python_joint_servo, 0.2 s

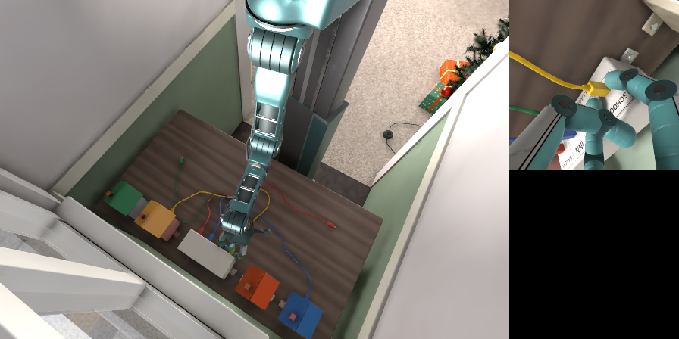R joints -24 1 93 3 -106 13, 402 135 45, 45 10 -89, 87 18 46, 32, tips 0 30 106, 19 11 153, -19 11 153. Torso joints 753. Base. Camera 463 308 1083, -29 -29 -91, -70 72 -1
arm.servo_j([-0.422, 0.022, 1.619, 0.052, -1.855, 0.222])
arm.gripper.move(0.032)
arm.move_thumb(0.000, 0.030, 0.106)
arm.move_index(0.019, 0.011, 0.153)
arm.move_middle(-0.019, 0.011, 0.153)
torso.move(0.753)
base.move(0.000, 0.000, 0.000)

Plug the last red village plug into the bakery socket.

arm.servo_j([-0.440, -0.040, 1.731, 0.048, -1.876, 0.237])
arm.move_middle(-0.019, 0.011, 0.152)
